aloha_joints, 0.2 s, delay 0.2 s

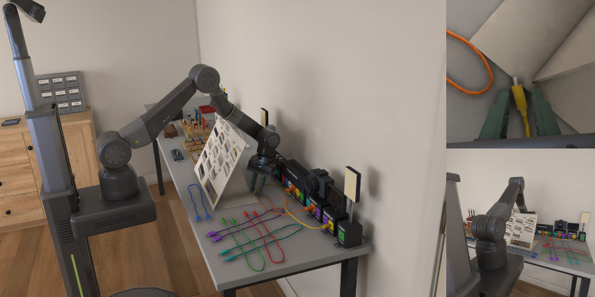R joints -3 67 65 -2 67 143, 607 -42 818, -32 -5 -95, -63 76 18, 25. Torso joints 513. Base. Camera 25 -1458 1619, 28 89 -37, 94 -33 -7
[-0.054, 1.173, 1.127, -0.031, 1.165, 2.492, 0.22, 0.513, 0.000, 0.000, 0.000]

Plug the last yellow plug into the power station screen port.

[-0.052, 1.177, 1.121, -0.032, 1.169, 2.490, 0.00, 0.513, 0.000, 0.000, 0.000]
